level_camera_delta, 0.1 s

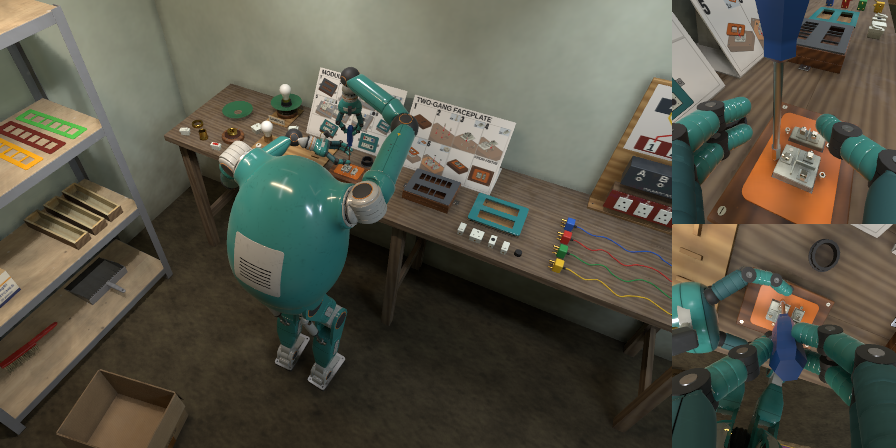R 52 1127 1554, 1 100 3, 100 -1 -6, 14, tips 0 -16 145, 12 14 146, -12 16 146. L 45 1256 1548, 94 33 -11, -12 1 -99, 49, tips 0 34 145, 12 -33 146, -12 -32 146. Base. Camera 2171, 0 73 68, 100 0 0

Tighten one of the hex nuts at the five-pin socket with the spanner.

R499500500500445500486t500512496i500493498m500488495 L500500500500500500499t500500500i500500500m500500500 B500500500
